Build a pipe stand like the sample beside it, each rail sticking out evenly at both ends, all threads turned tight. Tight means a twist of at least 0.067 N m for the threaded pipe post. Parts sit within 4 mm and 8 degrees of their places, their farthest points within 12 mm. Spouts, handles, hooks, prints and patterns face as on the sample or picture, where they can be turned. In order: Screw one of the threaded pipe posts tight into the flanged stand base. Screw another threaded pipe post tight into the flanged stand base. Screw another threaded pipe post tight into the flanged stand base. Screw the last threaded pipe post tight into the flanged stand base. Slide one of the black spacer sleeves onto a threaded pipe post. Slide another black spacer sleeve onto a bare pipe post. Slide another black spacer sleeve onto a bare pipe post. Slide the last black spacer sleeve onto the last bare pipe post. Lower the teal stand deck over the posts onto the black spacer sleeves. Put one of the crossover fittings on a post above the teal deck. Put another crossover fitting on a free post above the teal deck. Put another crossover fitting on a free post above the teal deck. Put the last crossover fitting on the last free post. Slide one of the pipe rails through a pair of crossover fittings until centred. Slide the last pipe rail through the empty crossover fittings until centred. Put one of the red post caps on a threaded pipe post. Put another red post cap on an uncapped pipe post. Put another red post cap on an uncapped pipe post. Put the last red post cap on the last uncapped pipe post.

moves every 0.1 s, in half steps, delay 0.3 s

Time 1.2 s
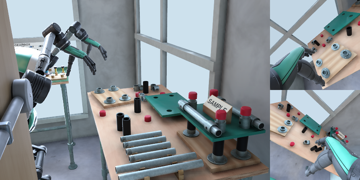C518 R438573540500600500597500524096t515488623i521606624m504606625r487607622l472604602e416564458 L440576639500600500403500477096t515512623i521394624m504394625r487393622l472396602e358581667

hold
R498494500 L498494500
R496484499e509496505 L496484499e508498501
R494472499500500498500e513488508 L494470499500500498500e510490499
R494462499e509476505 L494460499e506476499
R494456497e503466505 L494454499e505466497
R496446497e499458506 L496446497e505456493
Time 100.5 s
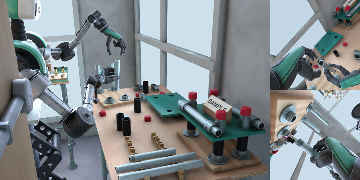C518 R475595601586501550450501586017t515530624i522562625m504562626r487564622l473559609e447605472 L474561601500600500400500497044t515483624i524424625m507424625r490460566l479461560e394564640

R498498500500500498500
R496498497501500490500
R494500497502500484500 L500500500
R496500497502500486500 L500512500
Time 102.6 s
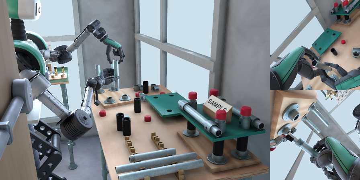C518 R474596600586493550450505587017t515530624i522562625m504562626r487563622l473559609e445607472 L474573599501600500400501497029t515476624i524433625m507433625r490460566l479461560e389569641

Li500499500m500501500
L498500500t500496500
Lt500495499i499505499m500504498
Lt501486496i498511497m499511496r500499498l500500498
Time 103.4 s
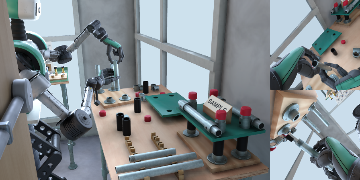C518 R474596600586493550450505586017t515530624i522562625m504562626r487563622l473559609e444607472 L474573599501600500400501497019t516472624i524437625m506437625r490460565l478461559e389569641

Ll500500498
Rr501495498l500498499 Lm500510496r500499497l500500498
Rt498519494i499490497m501494498r501496499l500498500
Rt499507498i500497499m500498499r500499500l500499500 Lr500499497l500499498
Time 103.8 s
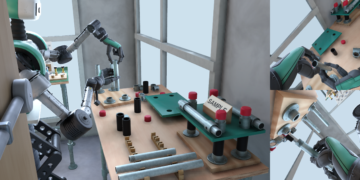C518 R474596600586493550450505586017t515530624i522562625m504562626r487563622l473559609e444607472 L474573599501600500400501497019t515471624i524437625m505438625r490460560l479460555e389569641

Rt500499500i500501500m500501500r500501500l500501500
Rt500499500i500501500m500501500l500502500
Rt499499500i500502500m500502500r500502500l499503500 Lr500499498l500499498
Rt499498500i500502500m500503500r500503500l499503500
Rt499495500i500506500m500507500r500507500l500504500
Rt500490500i500511500m500511500r500510499l500516500 Lr500498499
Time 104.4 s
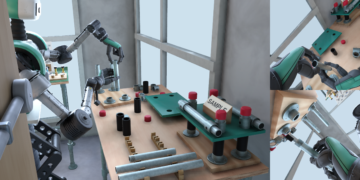C518 R474595600586493550450505587021t516528624i522564625m504564626r487565622l474560609e445607472 L474573599501600500400501497019t515471624i524437625m506438625r490459557l478459553e389569641

Rt500491500i499510500r500510499l500514501
Rl499512500
Rm500502499r500502500
hold
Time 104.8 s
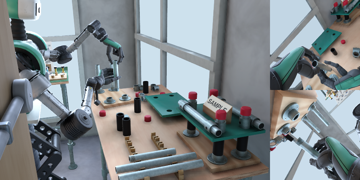C518 R474595600586493550450505587036t515521624i522572625m504572626r487573622l473571609e445607472 L474573599501600500400501497019t515471624i524437625m506438625r490457556l478459551e389569641

hold
hold
hold
hold
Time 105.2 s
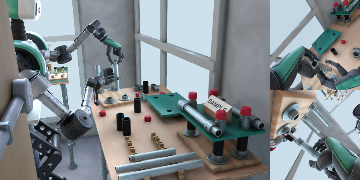C518 R474595600586493550450505587043t515517624i521576625m504576625r487577622l472579609e445607472 L474573599501600500400501497019t515471624i524437625m506438625r490457555l478459551e389569641

R494500497
R474502484
R452504471 L502496502500502500500
R438502465 L510496518500508500500
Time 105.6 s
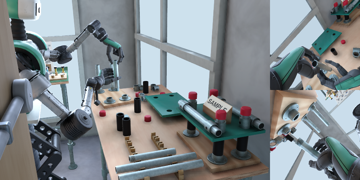C518 R474595600586493550450504587043t515517624i521576625m504576625r487576622l472579609e444607472 L474573599501600500400501497019t515471624i524437625m506438625r490457555l478459551e389569641

R442502465 L521496537500518500500
R465502479 L532496557500526500500
L538498570500532500500t501480493i498511497m500511495
R498500502 L537498566500530500500t501477491i498512496m500512494
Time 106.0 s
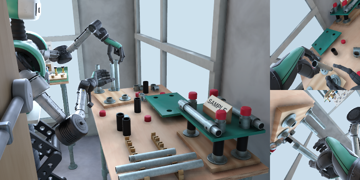C518 R463596593586493550450504586044t515517624i521576625m504576625r487576622l472579609e440610466 L476573603500600500400500503019t515471624i524437625m506438625r490457555l478459551e389569641

L529498551498522500500t501474491i498513496m500514494
L515496524500512500500
L503494507
Lt502477492i498511496m499512495
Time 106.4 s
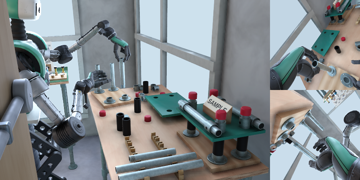C518 R461597593586493550450505587044t515517624i521576625m504576625r487576622l472579609e439611465 L483573615500600500402500522018t515471624i524437625m506438625r490457555l478459551e390569641

L498496498500500498500t502483494i498508497m499510495
hold
hold
Lm499510496
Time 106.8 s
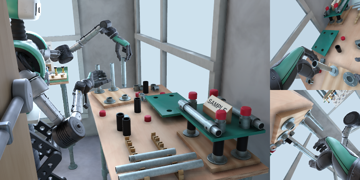C518 R461596593586493550450504587044t515517624i521576625m504576625r487576622l472579609e439611465 L484573617500600500403500525019t514471624i524438625m507437626r490457555l478459551e391568640

L498496500
L498494500
hold
hold
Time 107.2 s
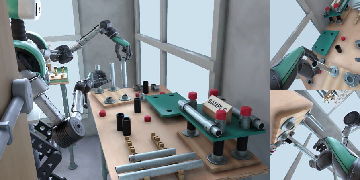C518 R461597593586493550450504587044t515517624i521576625m504576625r487576622l472579609e439611465 L484573617500600500403500526019t514472624i524438625m506438625r490457555l478459551e391568640

hold
L500520498
L500546498
L498556498
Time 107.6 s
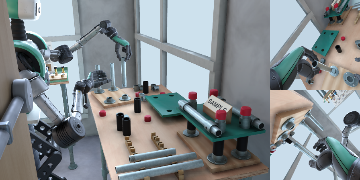C518 R461597593586493550450504587044t515517624i521576625m504576625r487576622l472579609e439611465 L484573617500600500403500525019t514472624i524438625m506438625r490457555l478459551e391568640

L498546500
L498532500
L498520500e490500503
L498514498
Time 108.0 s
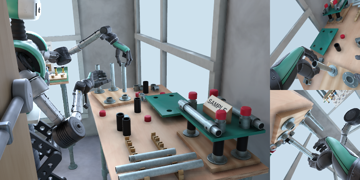C518 R461597593586493550450504587044t515517624i521576625m504576625r487576622l472579609e439611465 L484582617500600500403500525019t514472624i524438625m506438625r490457555l478459551e388571641

L500512498
L500512500
L500510500
hold
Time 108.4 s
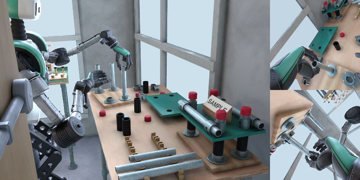C518 R461596593586493550450504587044t515517624i521576625m504576625r487576622l472579609e438611465 L484587617500600500403501525019t514472624i524438625m506438625r490457555l478459551e385572641

Lt503482495
hold
hold
R510502475497500508500t500505500i500496500m500496500r500496500l500496500 L498498500t501491498i499505499m500505498
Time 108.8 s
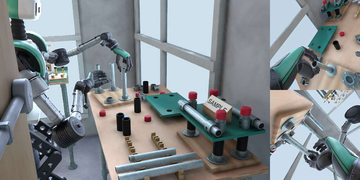C518 R461597593586493550450505587044t515517624i521576625m504576625r487576622l472579609e438611465 L484589617500600500403500525019t514472624i524438625m506438625r490457555l478459551e385573641

R520504448493502517500t501508499m500499500 L496502501t499500500i500501500m500499500
R529506423490504525500t500502500i500498500m500499500r500498500l500498500 Lt499501500i500499500
R533508410488506529500t500504500i500498500m500499500r500499500l500498500 L498498498500494500500t499502500i500499500m500499500
R536510404487506531500t501513497i500493498m500495499r500499500l500499500 L498498498500462500500i500498499m500499499
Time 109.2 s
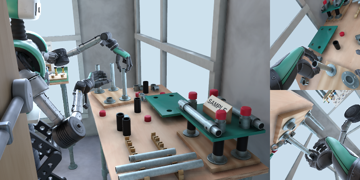C518 R463597590586497550450504586040t515519624i521574625m504574625r487575622l472577609e439610463 L484589618500600500403500525020t515472624i524437625m506438625r490457555l478459551e385573641

R536510404487506531500t500501500i500499500m501500500 L496500497500428500500t500503499i500497499m500498499
R538510403487506532500t500497500m500499500 L498500500502410500500t500504500i500495500m500493499r500502504l500501503
R540510403487506532500t499492502 L500500498502406500500t501497501i500502501m500500499r500503511l501502509
R540512403489506533500 L502498498500406500500m501500500
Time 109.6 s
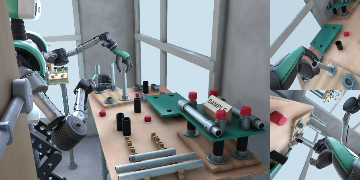C518 R470600571586519547452501588026t516529623i521569624m504572625r487573622l472574609e445602447 L484590617500600499400501507024t515474624i524435625m506434626r490457555l478459551e384573641

R540512405487504532500 L500500498500420500500i500505500m500499500
R540512405487504532500 L500500500500488502500t500497499m501500500
R540512405487506531500 L498500500502564502500t501490497i499506498m500504499r500500498l500500499
R540510405487506531500 L495500503500606500500t502480493i498510497m499510497r500500497l500500497
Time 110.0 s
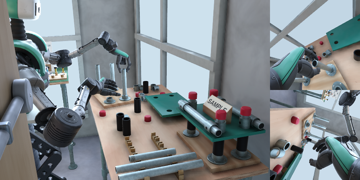C518 R477604550580543541456498590034t515522625i521572625m504572625r487572622l472574609e446587427 L484589617501600499417501444024t515473625i524435626m506432625r490460565l479461559e390575639

R540510407485506532500 L495500503500614500500t502474490i498513495m499512495l501500497
R542512405487506532500 L499498504498614500500r500500497
R544514405487506532500 L501498504498614500500t501482494i498511497m500510497l501500499
R542514405487506532500 L501498504498616498500t500494498i499503499m500503499r499500500l499500500
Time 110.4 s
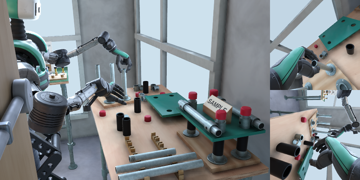C518 R485607529570564533459497591035t515522625i521572625m504572625r487572622l472574609e442568413 L484590617500600500401500485019t517468624i524436625m506433625r490460564l479461558e386574640

R540512407487504534500 L502498502498616498500t500501500i500499501m500499501r500500502l499500501
R540512407487504532500 L504498503498614498500t500501500i500498500m500498500
R540512407489504533500 L504498501498600498500t500502500i500498500m500497500
R542514405489506533500 L502498498498524498500t499502500i500497500m500497500
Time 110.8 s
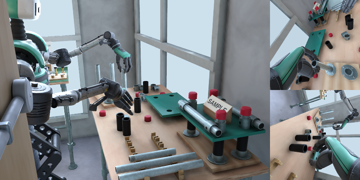C518 R493611509554581524463497593035t515522625i521572625m504572625r487572622l472574609e436558406 L483590617500600501422499562019t517469624i524436625m506433625r490460562l479461557e388573640

R542514405487506532500 L500498498500442500500t499503500i500497500e450506523
R538514406485506532500 L496500501500398500500m499500500
R538512406485504532500 L496498499498388500500m500501500
R542514407487504531500 L498498498498388498500t500501500i500498500l501500501
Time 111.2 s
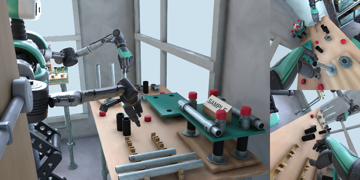C518 R502614488534593516467496594035t515522625i521572625m504572625r487572622l472574609e434556405 L484590618500600500451500587026t517473624i524433626m506430625r490460564l478461558e399572635

R544516407487506531500e538510528 L501498496500388500500t499502500m501500500r500500501
R538516421488506527500 L503500496500386500500
R529512440489504521500 L502500498500386500500t499499501i500504500m500502501r500500502l500500501
R515508468492502511500 L500500498500386500500t499497501i500506500m500504501
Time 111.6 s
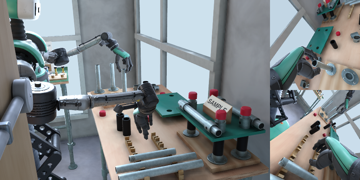C518 R510618466509599505471497596035t515522625i521572625m504572625r487572622l472574609e441560410 L483590617500600500401500515028t516474624i524430626m506431625r490460564l479461558e384572642

R506502489 L500498500500402500500t499496500
R500500498498500500500 L500498500500478500500t500499500i499502500m500501500
L498500500500560500500t501493498i499504499m500503498r500500499
L496500501500604500500t502484495i498508497m500508496r500500497l500500498
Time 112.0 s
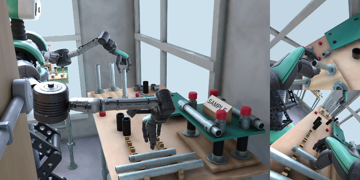C518 R514619457499600501473499596035t515522625i521572625m504572625r487572622l472574609e445561413 L484590617501600499420500441024t515473625i524434626m506433626r490460566l479461559e392574638

L495500503500614500500t502474490i498513495m499512494
L500498502500614500500i498513495m499513495r500500497l501500497
L502498502498614500500t501482494i499510497m500510497
L502496502498614500500t500495498i500503499m501503499r500500501l500500501
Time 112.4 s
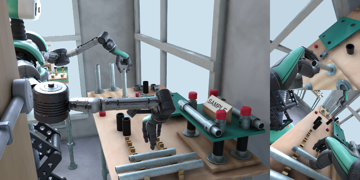C518 R514619457499600500473499596035t515522625i521572625m504572625r487572622l472574609e445561413 L484590617500600500400500495019t516469623i523436625m506434625r490460564l478461558e384573641

L502498502498614500500t500501500i500499500m501499500
L502498500498614500500t500502500i500498500m500498500
L502498498496600499500t500502500i499497500m500497500
L500498498498524500500t499502500i500497500m500497500
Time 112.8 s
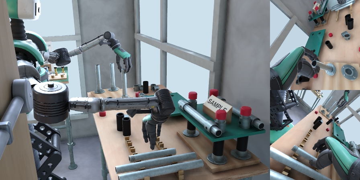C518 R514619457499600500473500596035t515522625i521572625m504572625r487572622l472574609e445561413 L484590618500600501422499562020t516470624i524436625m507434625r490460563l479461557e388573640

L500498498500440500500t499502500i500497500
L496498501500396500500m500499500e416506536
L494496499500388498500
L498498498500386500500t500501500i500499500
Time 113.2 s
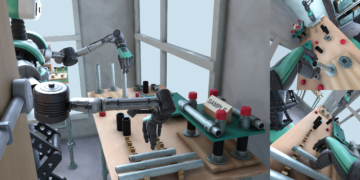C518 R514619457499600500473499596035t515522625i521572625m504572625r487572622l472574609e445561413 L484590618500600500451500587027t516473624i524432625m507431625r490460564l478461558e399571635

L501500496500386500500t500502500r500500501l500500501
L503500496500388500500t500503500i500499500
L500500498500388498500t499499500i500502500m500502500r500500502l501500501
L500498498500386498500t499497500i500504500m500504500
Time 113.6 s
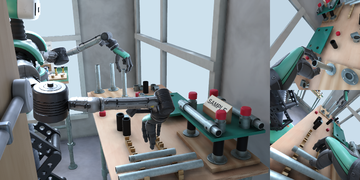C518 R514619457499600500473500596035t515522625i521572625m504572625r487572622l472574609e445561413 L483590618500600500403500524028t516474624i524431625m507430625r490460564l478461558e385572641

L500498498500392500500m500504500
L502498498500432500500i500504500m500504500
L500500500502474502500t500498501i500499500m500499500
Lt500498501m500499500
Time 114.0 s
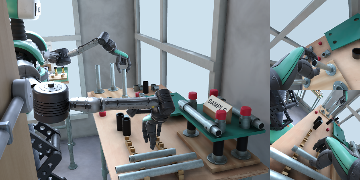C518 R514619457499600500473500596035t515522625i521572625m504572625r487572622l472574609e445561413 L484590617501600499421501439025t515473624i524433625m507432625r490460566l479461559e392573638

L498500500500500502500t500499500i500499500m500501500
R500502500 L498500500500508500500t501491497i499506499m499507498r500500499
R500520500 L500502500500546502500t502481493i498512497m499512496r500500497l500500497
R500540500 L500502500500588502500t503474490i498515496m499515494
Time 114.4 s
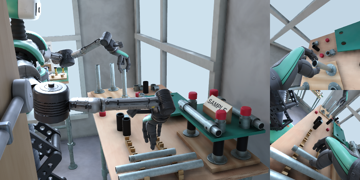C518 R514619457499600500473500596035t515522625i521572625m504572625r487572622l472574609e445561413 L484590617501600500429500430024t515471625i524433625m507432625r490460566l479461559e395574637

R498548502 L498502502498608500500t503476491m500513495r500500497e437482529
R500546502 L498500502498612500500t503475491m500513495r500500497l500500498
R500540498 L500500502498612500500l501499498
R500530498 L500502500498614500500t502482493i498510497m500510496
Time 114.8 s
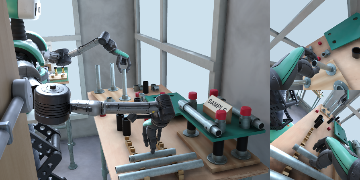C518 R514625457499600500473499596035t515522625i521572625m504572625r487572622l472574609e445562414 L484590617499600500406500466018t515469623i524436625m506435625r491460563l479461557e389573640

R500516500 L500502500498614500500t500493498i499503499m500503499r500500501l500500501
R500506500t500504500i500498500m500498501r500497500l500497500 L500502500498614500500t500500499i500499500m500499500
Rt500506500i500495500m500496501r500495500l500495500 L502502500498614500500t500501500i500498500m500498500
Rt500506500m500496500r500495500l500495500 L502500498498598500500t500501500i500498500m500498500
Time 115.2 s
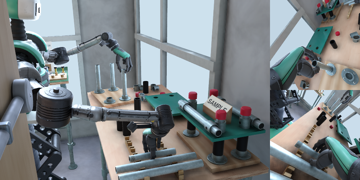C518 R514632457499600501473499596034t515522625i521572625m504572625r487572622l472574609e446565415 L484590618500600501411500545019t515469624i524436625m506435625r491460561l479460555e385571642

R500500500t500505500i500495500m500494500r500495500l500495500 L500500498500522500500t500502500i500497500m500498500
Rt500505500i500495500m500494500r500495500l500495500 L498500500502438500500t500502500i500497500m500497500
Rt500505500i500495500r501500500l500495500 L496500501502396500500m500498500
Rt500501500i500499500m500499500r500499500l500494500 L496496499500388498500t500501500
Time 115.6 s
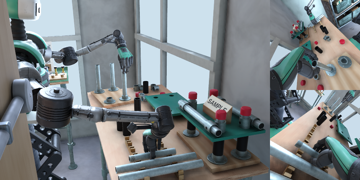C518 R514633457499600500473499596025t515528625i521567625m504568625r487567622l472570609e446565415 L484590617500600499462501593024t515473624i524434625m506433625r491460562l479460556e399571636

Rt501512496i500496498m500497498r500498499 L498496498500386498500t500502500i500499500m500499500r500500502l500500502
Rt502523492i499490497m500494497r500497499 L501498496500386500500i500499500
Rt503530488i499486495m501492496r500496499l500498500 L501500496500388500500t500502500e495492503
Rt503528489 L500500498500388498500t500499500i500502500m500502500r499500502l500501502
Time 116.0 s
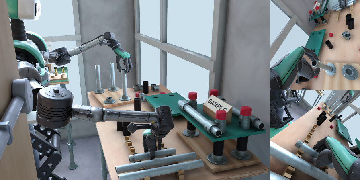C518 R514633457499600500473499596022t515528625i521565626m504565626r488566622l472563609e446566415 L483590618500600500410500544028t515474624i524431625m506431625r491460562l479460556e387572641

Ri500485495m501491497l501497499 L500498500500386498500t500497500i500504500m500504500
Rl501496499 L500498498500400500500t500497500m500504500
Rr501495499 L502498498500478500500t500497501i500504500m500504500
Rl500498500 L500500500500562502500i500499500m500499500
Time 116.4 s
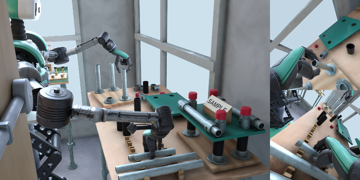C518 R514633457499600500472499596018t515531624i521564625m504565625r487566622l472563610e446565415 L484590617500600500407500464029t515475624i524431625m506431625r490460565l479461559e385571642

L495502503500604502500t500497501m500499500
L495500503500612500500t500496499i500502500m500503499
L500498502498614500500t501486495i499509498m500509497r500499498l501499498
Rt502527489l500497499 L502498500498614500500t502483493i498511497m500511496r500500498l501500498
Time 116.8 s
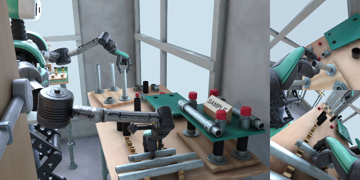C518 R514633457500600501472499596018t516531624i522564625m504564626r488565622l473563609e446565416 L484590617500600500406500465024t515472625i524434625m506433625r490460566l478461559e388572640

L502498500498614500500t501489496i499507498m500507497
L500498500496614497500t500499500i500499500m500499500r500500501l500500501
L500498500496614499500t500506501i500495501m500495501r500500502
L500496498498598500500t500507501i500494501m500494501
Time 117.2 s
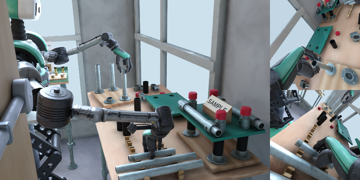C518 R514633457499600501472499596018t516531624i522564625m504564626r488565622l473562609e446565415 L484590618499600501411499545019t515469623i524435625m506435625r490460564l479461558e384571642

L500498498500522498500t500508501i500495500l500500501
L500500500502440500500t500504500i500498500m500498500e448502525
L496500501502396500500t500501500
L496498499500386500500
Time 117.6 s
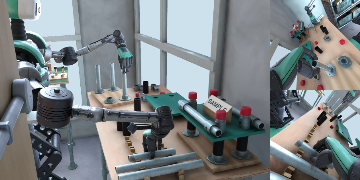C518 R514633457499600500472499596018t516531624i522564625m504564626r488565622l473562609e446565415 L484590617500600499462501592030t515475624i524430626m506430625r490460566l479461559e399570636

L496498497500386500500
L499498496500388500500
L501500496502388498500
L500500498502386498500t500497500i500504500m500503500
